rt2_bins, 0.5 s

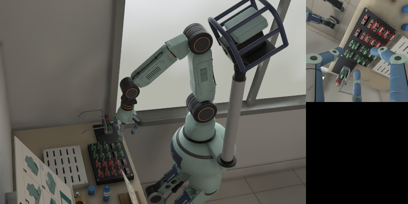R 339 -1 192, 2 1 -100, 100 0 2, 67, tips 0 -42 147, 36 21 147, -35 21 147. Base. Camera 751 1260 1383, -31 -74 -60, -95 30 12

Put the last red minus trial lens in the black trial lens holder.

0 111 116 133 128 129 128 135 128 128 128 128 128 128 128 128 128 128 128 128
